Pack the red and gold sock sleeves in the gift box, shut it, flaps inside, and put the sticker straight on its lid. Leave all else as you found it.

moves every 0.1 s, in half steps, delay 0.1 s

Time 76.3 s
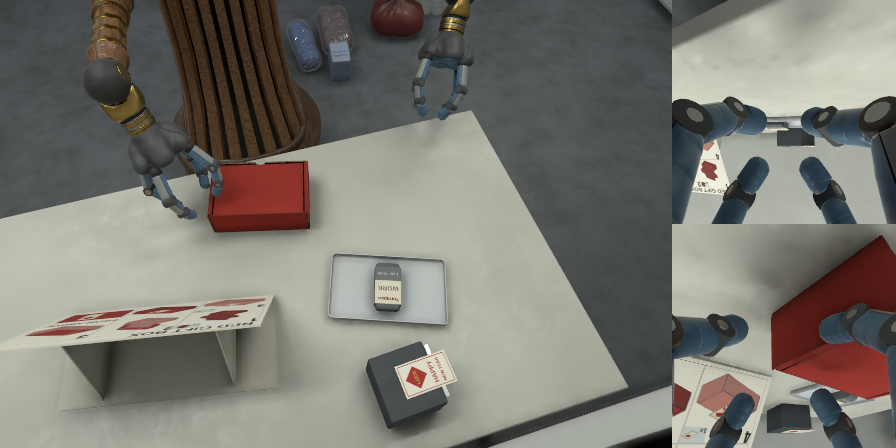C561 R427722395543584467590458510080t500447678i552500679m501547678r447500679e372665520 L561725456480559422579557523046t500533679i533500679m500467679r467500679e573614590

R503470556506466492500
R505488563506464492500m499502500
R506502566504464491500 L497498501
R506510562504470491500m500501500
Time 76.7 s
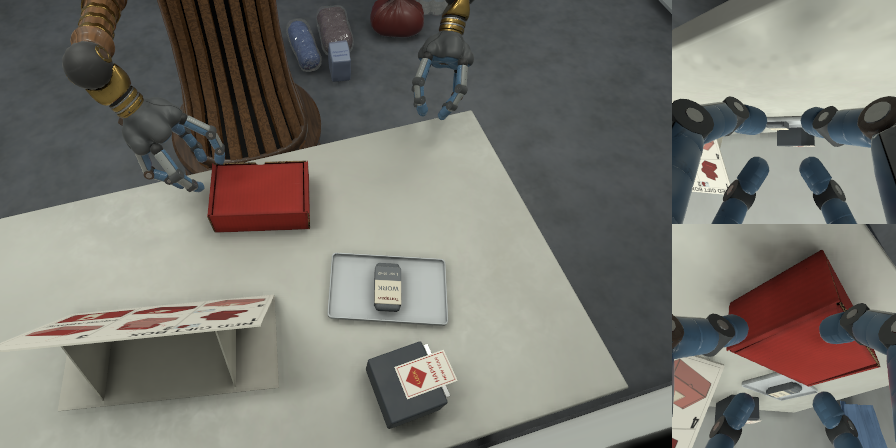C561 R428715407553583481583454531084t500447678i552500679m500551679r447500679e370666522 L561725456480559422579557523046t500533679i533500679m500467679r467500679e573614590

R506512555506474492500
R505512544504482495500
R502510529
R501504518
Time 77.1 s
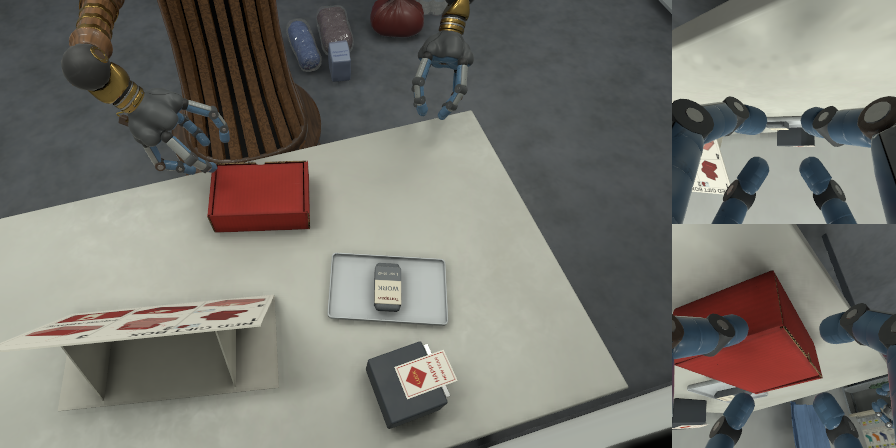C561 R430717419559580494574449544085t500447678i552500679m500552679r447500679e367667526 L561725457480559422579557523046t500533679i533500679m500467679r467500679e573614590

R499500508
hold
hold
hold
hold
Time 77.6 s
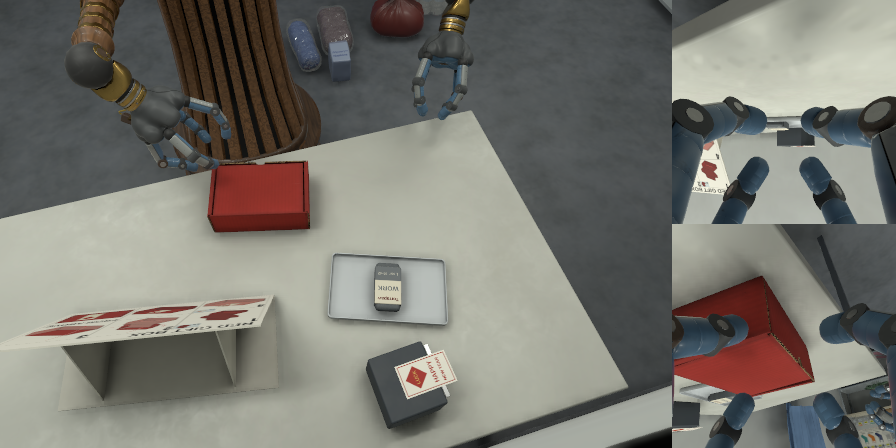C561 R431718422559580495573448544085t500447678i552500679m500552679r447500679e367667527 L561725456480559422579557523046t500533679i533500679m500467679r467500679e573614590

R496500500
hold
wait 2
B500502498
B502507493
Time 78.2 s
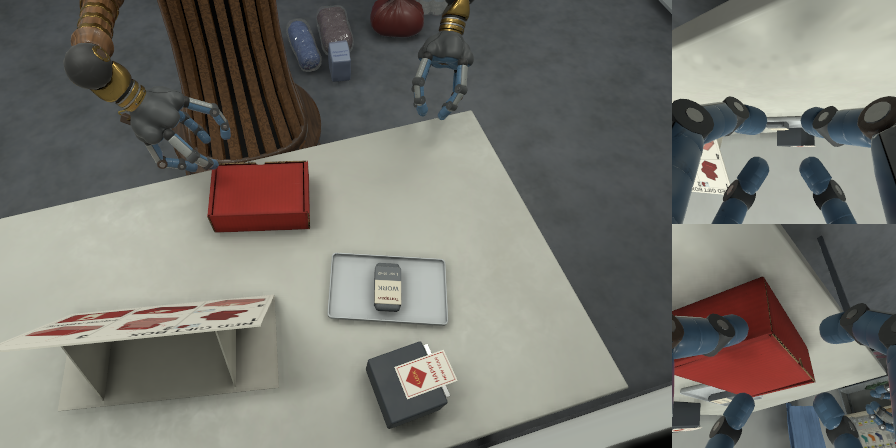C561 R430718421560580495573448544085t500447678i552500679m500552679r447500679e367667527 L561725456480559422579557523046t500533679i533500679m500467679r467500679e573614590

B505513485
B507520478
R500500500 B509527471
B512533464
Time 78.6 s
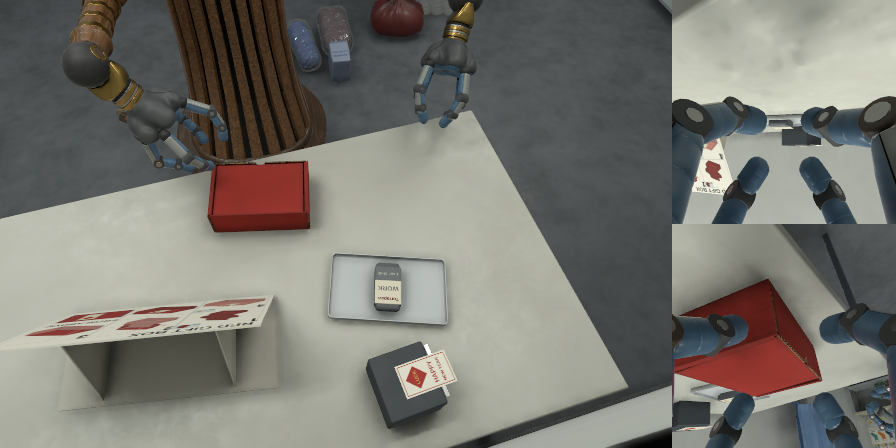C561 R429718420559580492575448540085t500447678i552500679m500552679r447500679e370667529 L561724448476559423580557519046t500533679i533500679m500467679r467500679e578614583

B515537458
B516542453
B518546448
B519550444
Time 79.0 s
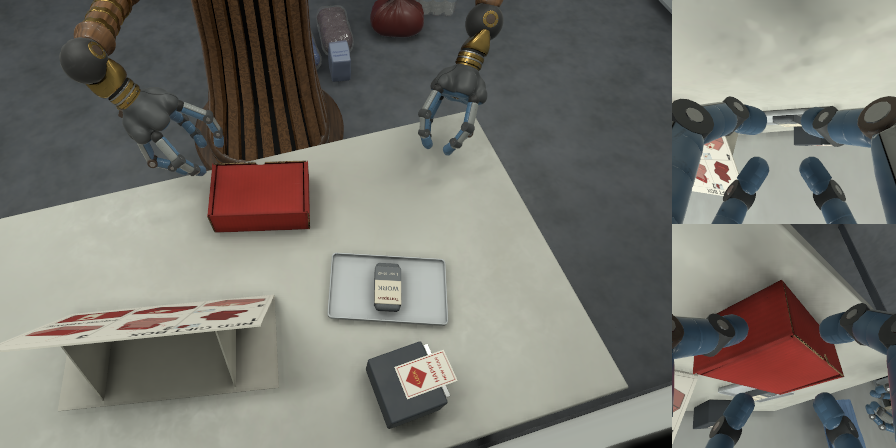C561 R426718418558580485580448531085t500447678i552500679m500552679r447500679e382667532 L562725430467559426581557510046t500533679i533500679m500467679r467500679e595614560

B521552441
B522554439
B522556437
B522557436
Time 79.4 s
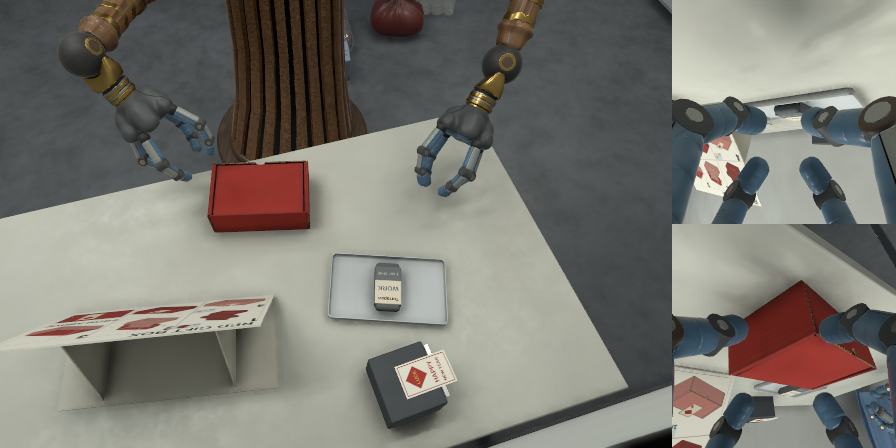C561 R422718415554580475584449517085t500447678i552500679m500552679r447500679e398667535 L557725403454559434582557495046t500533679i533500679m500467679r467500679e613614524

B523556436
B522555438
B521554440
B520551442
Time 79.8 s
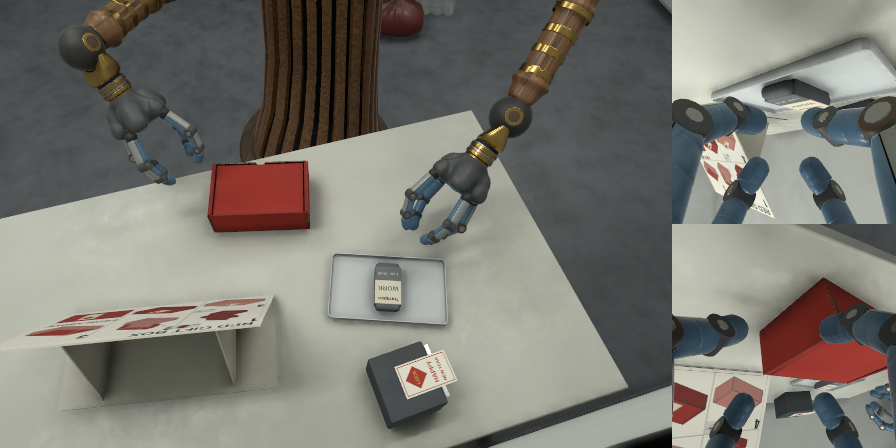C561 R416718412548580465586449500085t500447678i552500679m500552679r447500679e416667535 L546725374442559444579557479046t500533679i533500679m500467679r467500679e625614482

B519548446
B517544450
B515539455
B513534461
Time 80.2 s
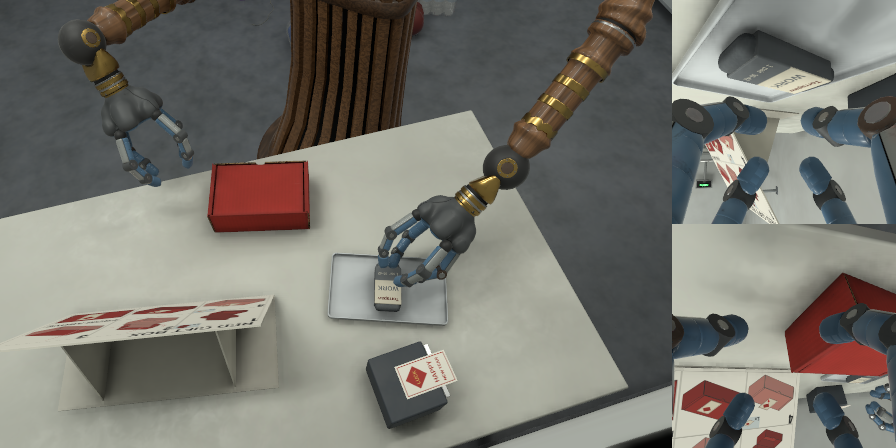C561 R410718411541580456584449484085t500447678i552500679m500552679r447500679e432667532 L531725349433559456574557465046t500533679i533500679m500467679r467500679e629614445

B511529468
B508523475
B505517482
B503510488
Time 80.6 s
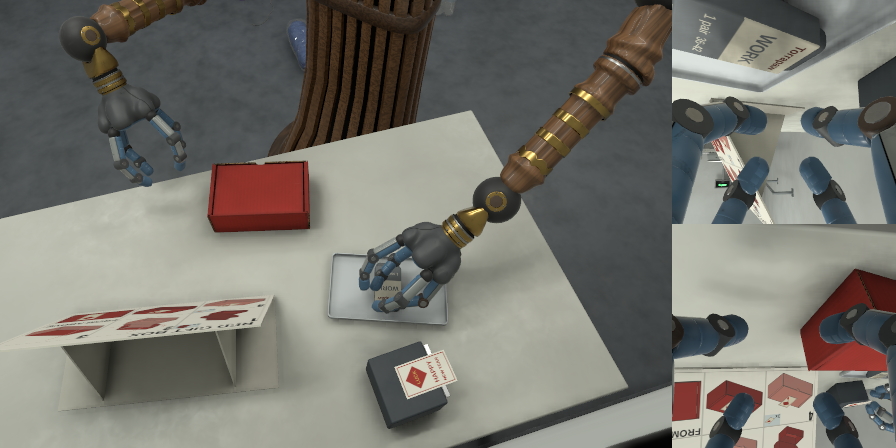C561 R407718410537580453582448476085t500447678i552500679m500552679r447500679e441667529 L522725338429559462571557458046t500533679i533500679m500467679r467500679e628613422

hold
hold
L501496503
L509494500
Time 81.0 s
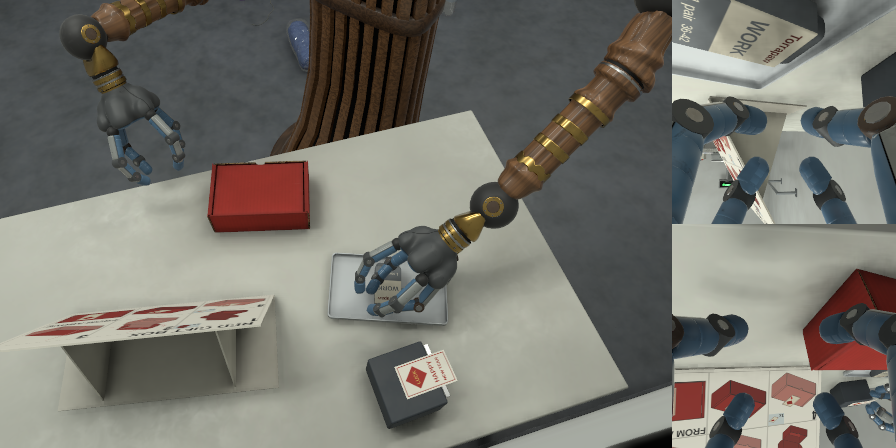C561 R406718411536580452582448475085t500447678i552500679m500552679r447500679e443667529 L520724337429559463570557457046t500533679i533500679m500467679r467500679e627613417

L521492496
L541486492500502500500
L557478490500504500500
L576470488499506502500
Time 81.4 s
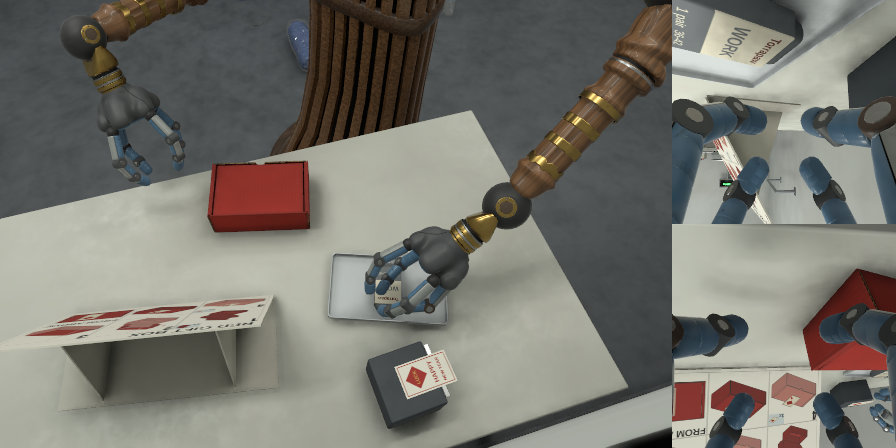C561 R407718410536580452582448475085t500447678i552500679m500552679r447500679e443667528 L527722335428559463570557457046t500533679i533500679m500467679r467500679e629611418

L589466482499508502500
L594468476499508502500
L593474469499508502500
L591486457499510502500
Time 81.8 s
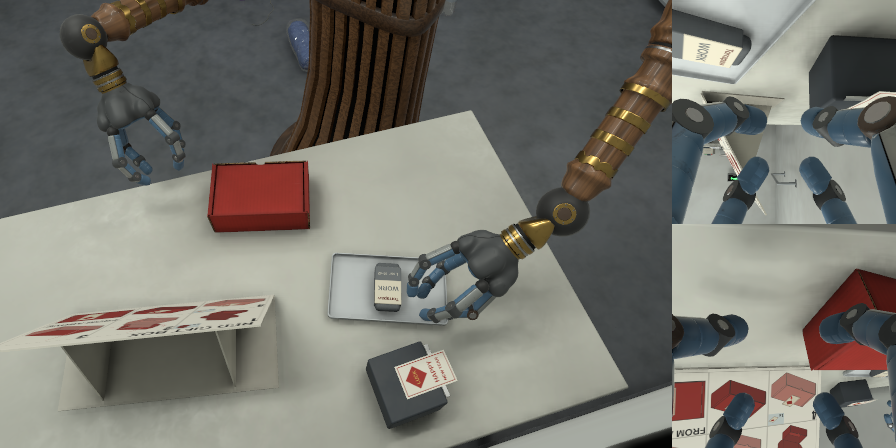C561 R407718411536580452582448475085t500447678i552500679m500552679r447500679e443667528 L546716330426558467567558453046t500533679i533500679m500467679r467500679e636605421

L583500445500510500500
L561516437500508500500
L541526433498506499500
L519532438498504499500
